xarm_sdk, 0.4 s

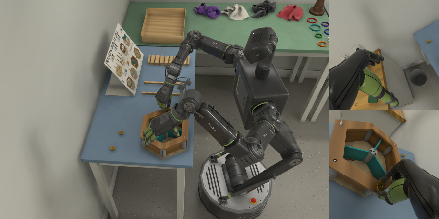R 475 -95 964, 0 1 -100, 65 76 0, 11, tips 14 28 125, 16 62 125, 7 45 69, -10 42 62, -22 41 55. L 524 341 1286, -1 0 -100, -100 0 1, 96, tips 15 12 123, 21 -106 124, 4 -106 125, -13 -107 122, -28 -104 102. Base. Camera 549 1027 2207, -4 -67 -75, -100 9 -3
right.set_servo_cartesian([475.1, -94.8, 964.5, 179.8, -0.2, 139.5])
right.set_gripper_position(94)
right.move_thumb(14.1, 27.9, 125.1)
right.move_index(15.9, 62.5, 125.4)
right.move_middle(6.6, 44.6, 69.4)
right.move_ring(-9.8, 42.2, 61.8)
right.move_little(-21.9, 40.9, 55.4)
left.set_servo_cartesian([523.6, 340.6, 1286.3, 179.2, 0.1, -90.0])
left.set_gripper_position(850)
left.move_thumb(15.1, 12.0, 123.1)
left.move_index(21.1, -105.7, 124.2)
left.move_middle(4.0, -106.2, 125.3)
left.move_ring(-12.5, -106.9, 121.5)
left.move_little(-28.1, -104.4, 102.2)
base.move(0.0, 0.0, 0.0)

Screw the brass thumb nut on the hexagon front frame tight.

right.set_servo_cartesian([474.3, -94.4, 964.6, 179.8, -0.2, 139.4])
right.set_gripper_position(148)
right.move_thumb(12.2, 23.7, 124.4)
right.move_index(18.6, 67.1, 125.0)
right.move_middle(6.6, 44.5, 68.5)
right.move_ring(-9.8, 42.2, 61.9)
right.move_little(-21.5, 40.9, 54.5)
left.set_servo_cartesian([523.3, 340.8, 1286.5, 179.2, 0.1, -90.0])
